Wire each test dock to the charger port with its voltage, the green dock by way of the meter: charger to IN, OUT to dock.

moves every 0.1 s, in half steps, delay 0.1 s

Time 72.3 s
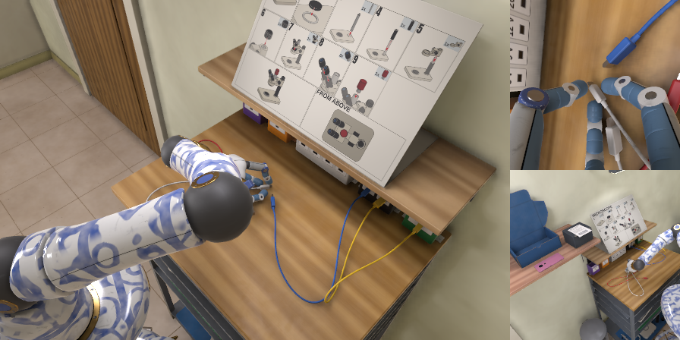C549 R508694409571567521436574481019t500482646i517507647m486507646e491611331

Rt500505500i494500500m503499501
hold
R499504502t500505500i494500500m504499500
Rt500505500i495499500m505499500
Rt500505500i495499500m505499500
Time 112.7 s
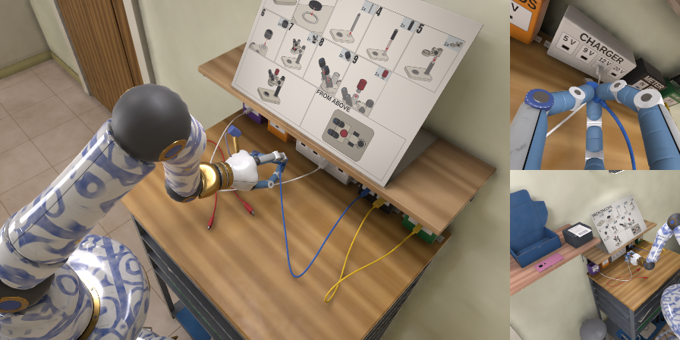C549 R519676413585525547552484416004t500490643i510504644m491504643e473587348

R526534550503536484500
R533534548505538491500
R541532542508538496500
R546532535508536499500m528491479
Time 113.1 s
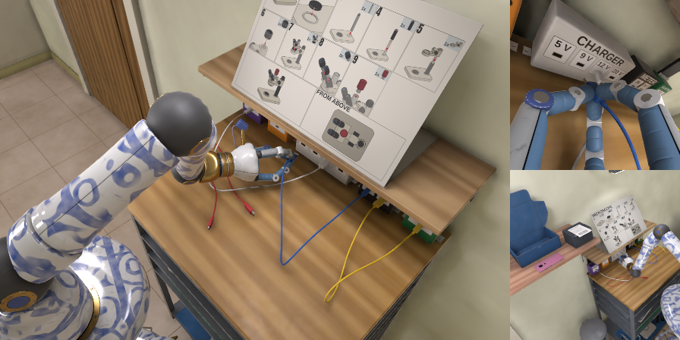C549 R527682422596516524526483405004t500490643i510504644m491504643e475604364

R538524523507526501500t500512493
R527516512506516502500i471490477
R516508503
hold
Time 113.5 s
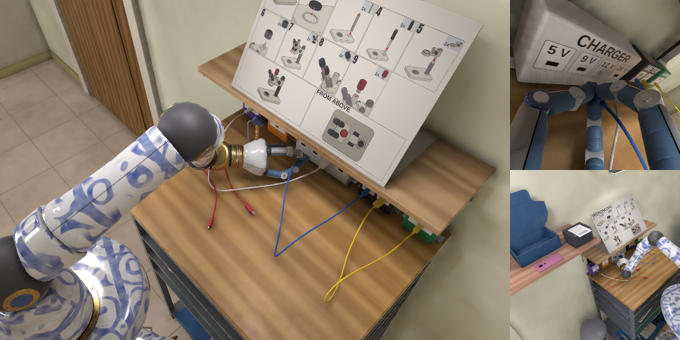C549 R533685425598516511513487402004t500490643i510504644m491504643e476611369

hold
hold
R504498508500498500500
R510498516500496503500i470490477
R512498517500496503500e505504494
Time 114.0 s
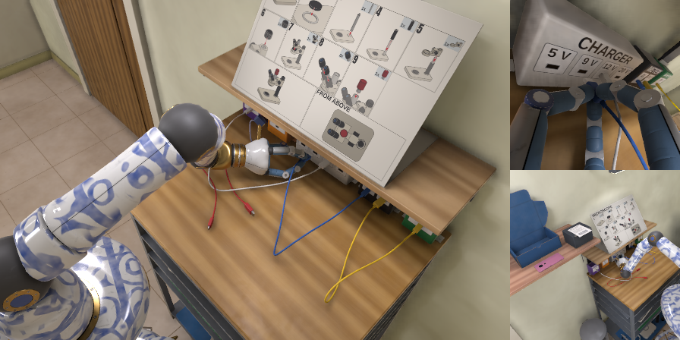C549 R534685427598517513515487402004t500490643i510504644m491504643e476611369

R510498510
R507500504
R506502502
R506504499
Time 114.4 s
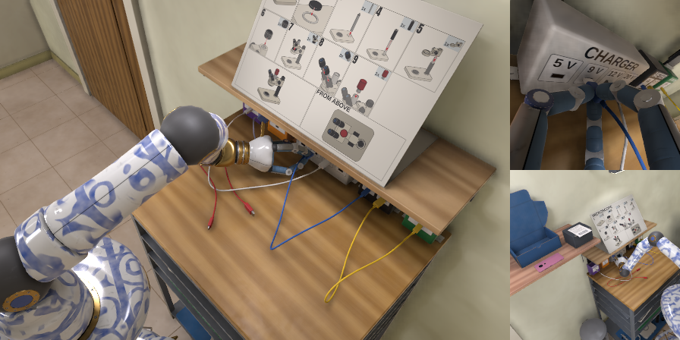C549 R535685428598517513516487402004t500490643i510504644m491504643e477612368

R504504498t500511494
R504502501500498500500
R505500504500496500500
R506500505i472491479
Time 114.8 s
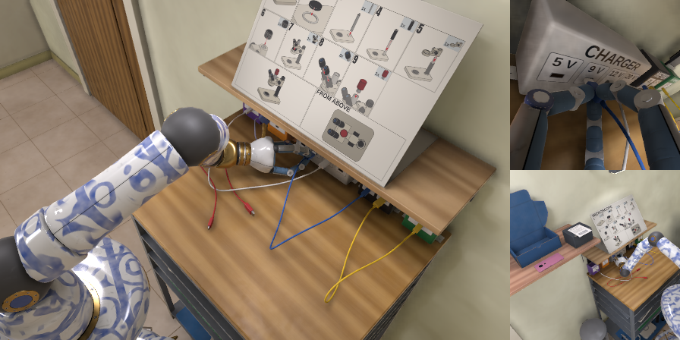C549 R536686428597517515517487402004t500490643i510505644m491504643e477613368

R506500505500496500500
Rm529491479
Ri471490477
Rm528491479
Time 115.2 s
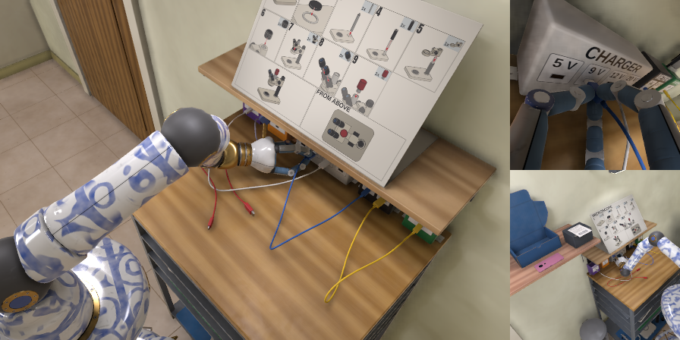C549 R536686429597517516518487403004t500491643i510505644m491505644e477612367

R503500505i471490478
Rm528492479
R506502505
R508504506500498500500t500509495m529491479
R509504508500496500500
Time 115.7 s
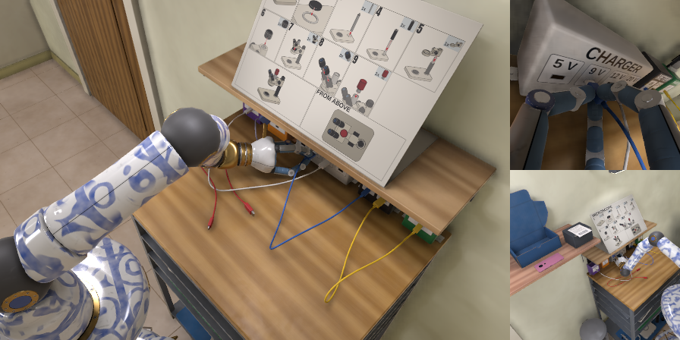C549 R537686429597517516519487403004t500492643i510506644m491505644e477613367

R511504509502496501500
R512504510503496503500m528491480
R515506513503494503500i471489478
R516506516503494503500t500514490i476485481m524485481
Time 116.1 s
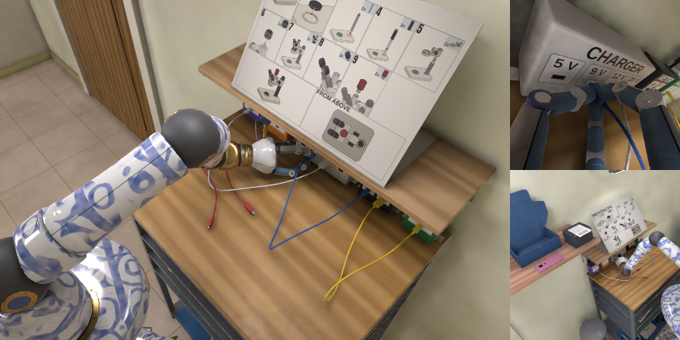C549 R537686429597517519521489403005t500493642i510508644m491507644e478613367

R516506518505494504500t500513491
R518506520503494505500
R519506518
R517504517502496501500
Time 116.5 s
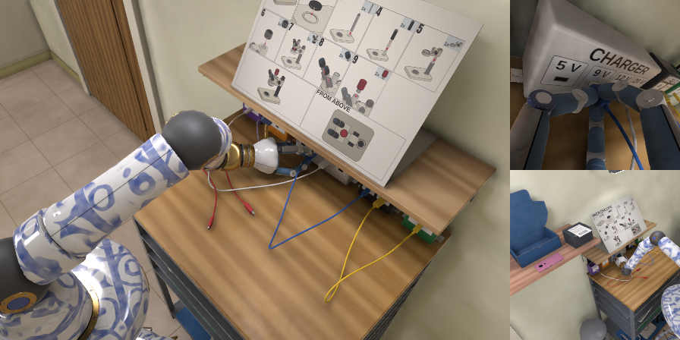C549 R538687430596519521523491403003t500495641i511506644m491507643e478613366

hold
hold
hold
R513504513
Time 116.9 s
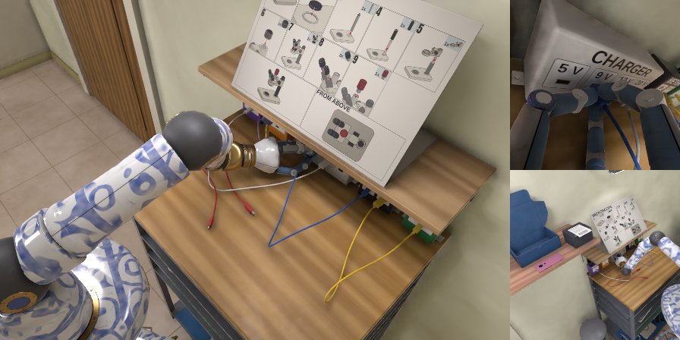C549 R538687431596518522524491403003t500495641i511506643m491507643e478613366

R511504515t500511493
hold
R513502516
hold
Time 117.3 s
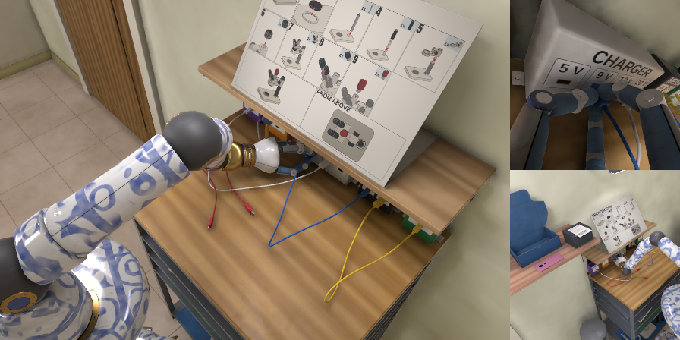C549 R538687431596518521523491403003t500495641i511506643m491507643e478613366

hold
R504500508499496502500
R497498500t500508495i481489487m519488487
R496498502497498503500t500503498i493496496m507496496
R499498504495498506500t500500499i500501500m500501500
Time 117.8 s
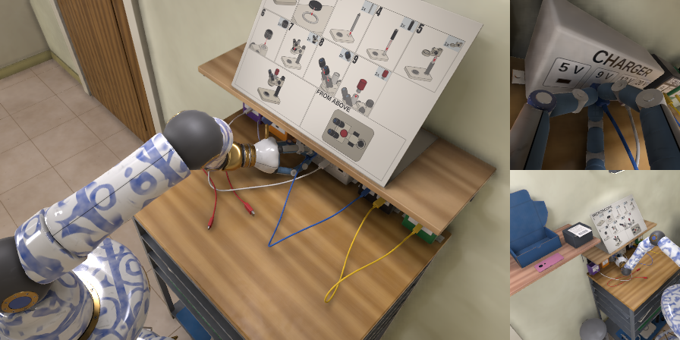C549 R538687430596519522524491403004t500494642i511505644m491506643e478612366

R499498507494498508500t500500499i501502500m499501500
R498498506494498508500t500499500
R499498504495500506500t500499500
R499498504496500505500
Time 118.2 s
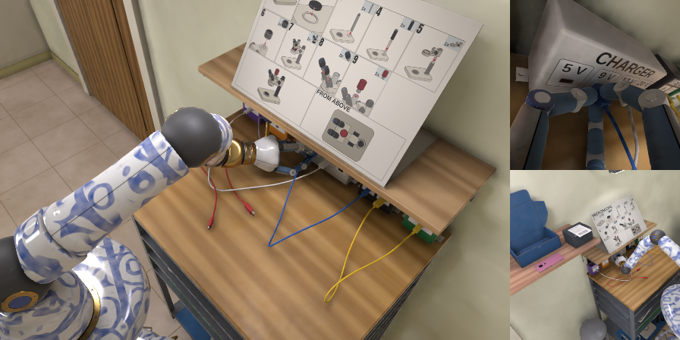C549 R537687431594524522525488404008t500494641i512508644m488508644e478610365

R497498503497500503500m502499499
R493498502
R484496500
R473494498m503498498
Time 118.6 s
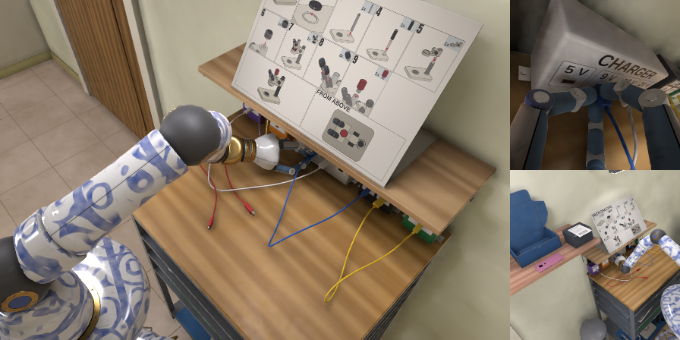C549 R537687432594526521525487404008t500493641i512508644m488508645e477609365

R455484494
R441474490t500498501m502499499
R427478484t500493504i502500502m497501502
R421484479501500498500t500491504i503501502m495502503
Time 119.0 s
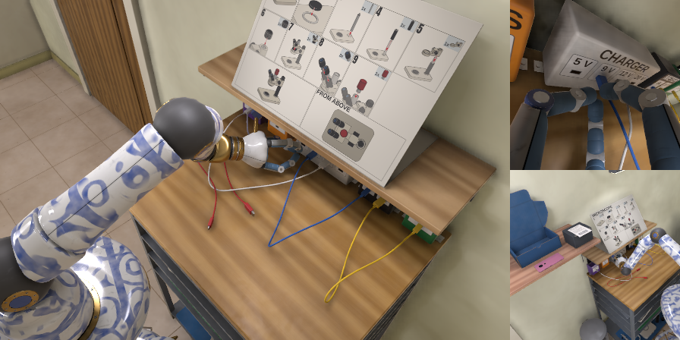C549 R526683430594526522526487404007t500492641i512508644m490507643e474603366

R438472475512496495500t500492504i503501502m495502503
R457454470526492490500t500495502i502501501e499472476
R468448460535496495500t500497502i502501501m498501501
R469452453537504502500t500498501
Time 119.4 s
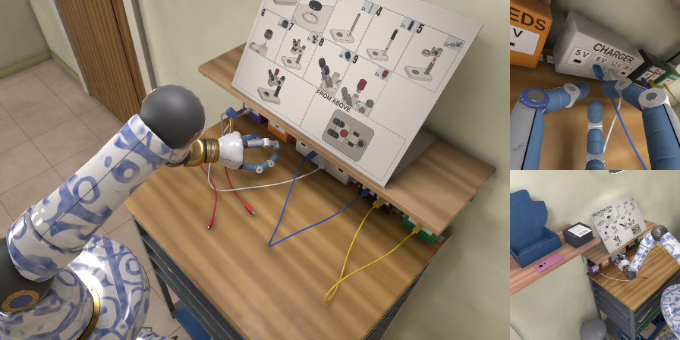C549 R514676425594520528529498404019t500483646i515509646m485509646e473597361

R470460455534512510500
R474468456530518514500t500499500
R479478459527522517500
R482482462524526518500
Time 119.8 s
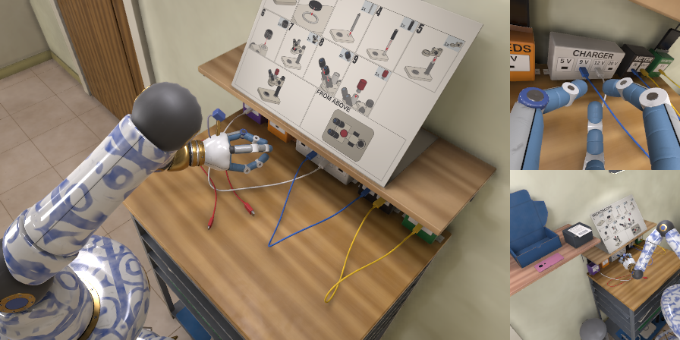C549 R508669415594521525520523405021t500481647i516509646m484509646e472591355

R485486467523528516500m499500500
R486490470521526515500
R492496481512516510500
R498498493505506504500
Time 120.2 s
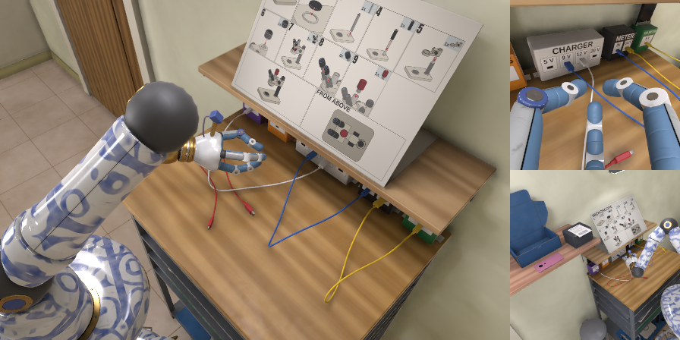C549 R504666408595529512500539408022t500481647i516509646m484509646e472589351

hold
hold
R495500488508512506500
R491498477515524513500
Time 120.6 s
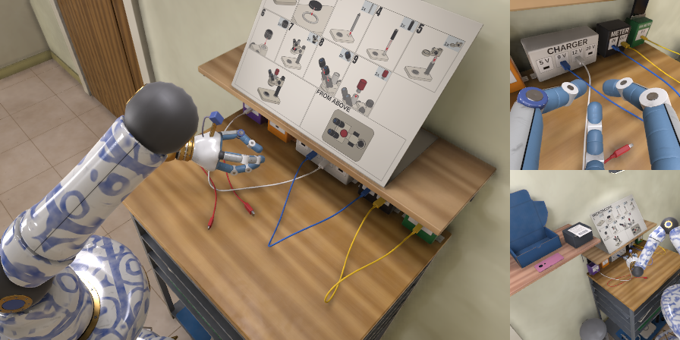C549 R504666407595530511497541409022t500481647i516509646m483509646e472589351

R489498473520530514500
R489498473521532512500
R488502477521532512500e494492501
R489504478521530512500e490488502
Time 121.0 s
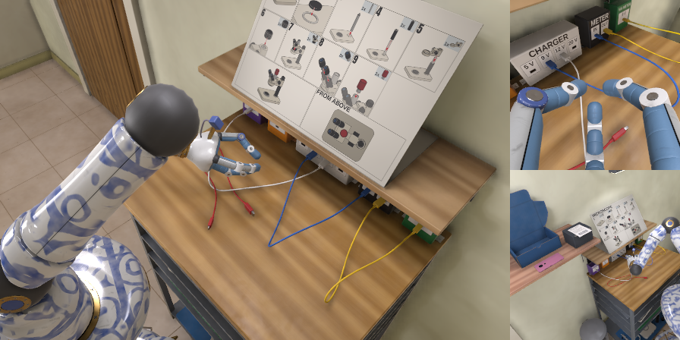C549 R502666401592539496474553419022t500481647i516509646m483509646e472588350

R489504478521530509500
R491506480521532509500
R490510481519532508500e491494505
R490510484521532507500e485490509
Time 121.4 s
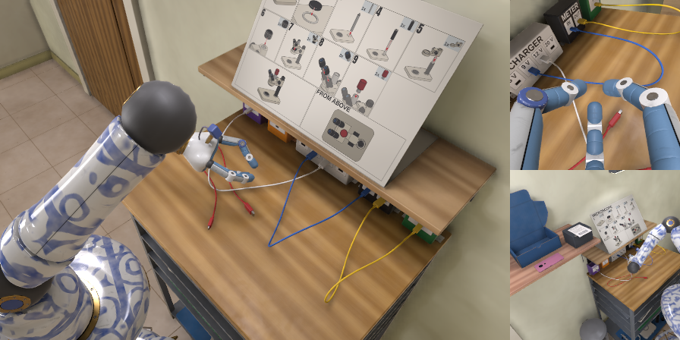C549 R499668396586547482453561436022t500481647i516509646m483509646e471587350

R489510485522532505500
R491514485523532503500t500497500i503502500m498502500
R490516487522530502500t500492500i508505500m493505500
R489516488523530501500t500490500i509506500m491506500
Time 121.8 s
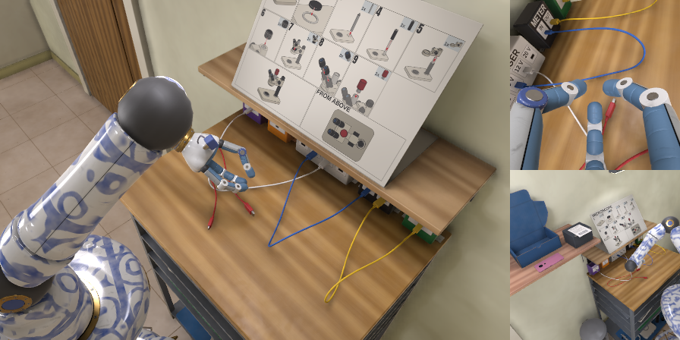C549 R497671393579554472439569460025t500479647i518510646m482510646e471587351

R489518491523532501500i507504500
R491520492524530499500t500496500m496502500
R491522495525530498500e513518503
R491522495525530498500e514518501
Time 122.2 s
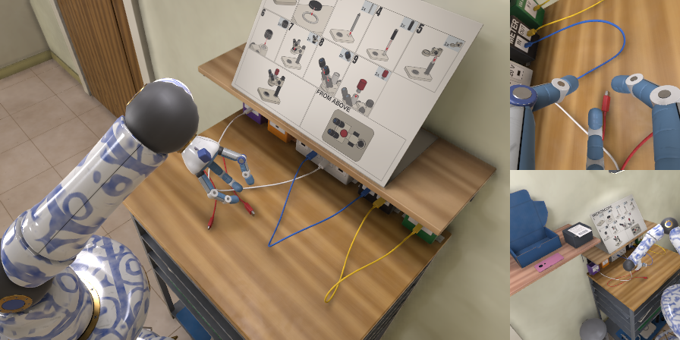C549 R495675391573559465434574487044t500470647i526515646m475515646e473590352

R493522496524528496500e513516503
R493522499525528495500
R494524501526528493500
R494524501525526495500
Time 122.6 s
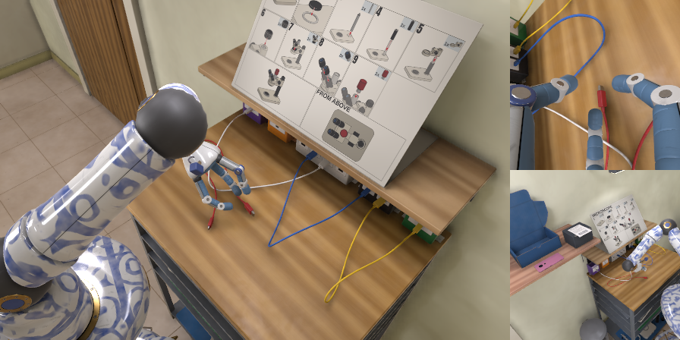C549 R493680390567564462437576515044t500470647i526515646m474515646e475593353

R497518500521522497500
R499510502515516497500
R500506500508508496500
hold
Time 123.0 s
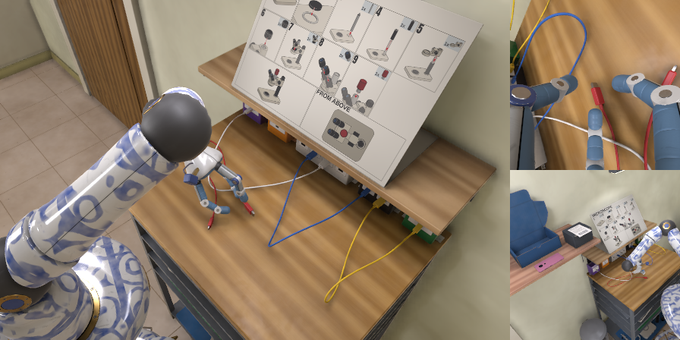C549 R492684391563567461443574534044t500470647i526515646m474515646e476595353

hold
hold
R508504506499506502500t500506500i495497500m504497500
R517510514500516503500t500511500i491494500m509494500
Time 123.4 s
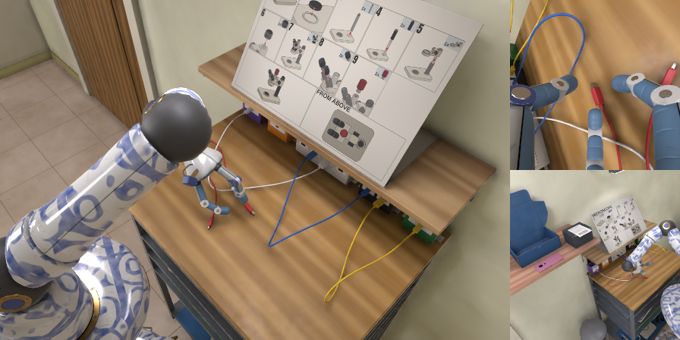C549 R492684391564567461443575535044t500470647i526515646m474515646e476595354

R523516519500524500500t500506498i492496497m508495497
R524518518500528500500t500501500i499500500m501500500
R520520514500532500500t500503501i497499501m502499501
R516520508500530500500t500507498i493496497m507496497e496524530
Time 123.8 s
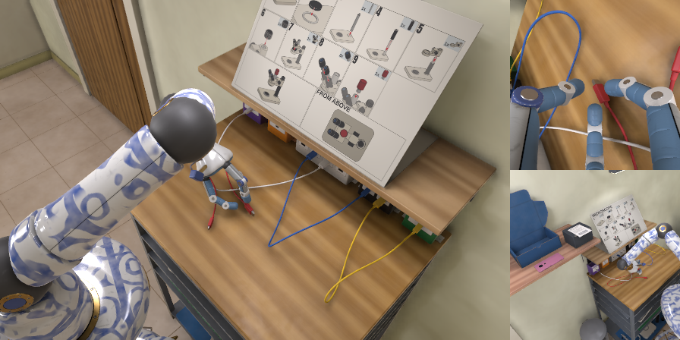C549 R497688394555567450450574545029t500477646i519511646m481511646e478602359

R511522506500518500500t500517492i480488489m521488489e494516523
R506520502500508500500t500501500i501500500m499500500
R501518498t500503499i497498499m503498499
R501514498t500506497i490496495m510497495
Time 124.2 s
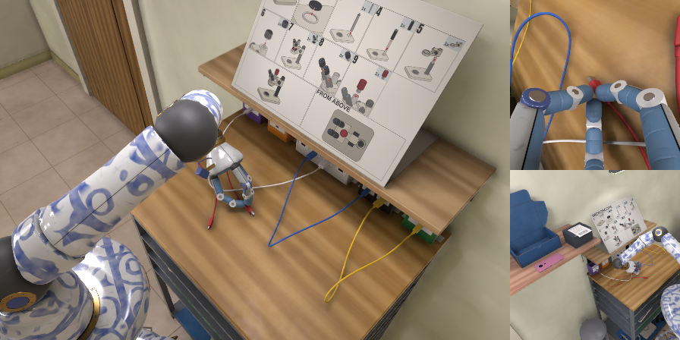C549 R499692395548567443456574550009t500487644i511505643m489504642e477605363

Rt500495503i505504504m494506505
Ri508507505m492509506
Rt500494504i507507505
R500500500t500503501i503502501m497503501
